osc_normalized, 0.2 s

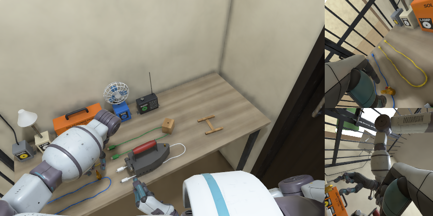R 366 379 113, 92 39 3, -22 45 87, 0, tips 30 54 100, 26 60 154, 8 54 93. L 451 564 80, -23 -9 -97, 33 -95 1, 22, tips 22 -28 153, 23 -87 155, 8 -54 93. Camera -22 262 927, 69 -1 -73, -8 -100 -6

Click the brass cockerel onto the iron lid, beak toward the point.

[0.000, 0.000, 0.000, 0.000, 0.000, 0.000, 1.00, 0.000, 0.000, 0.000, 0.000, 0.000, 0.000, 0.000, 0.000, 0.000, 0.004, 0.009, -0.081, 0.000, 0.000, 0.014, 0.73, 0.000, -0.006, 0.000, 0.000, 0.006, 0.000, 0.000, 0.000, 0.000]
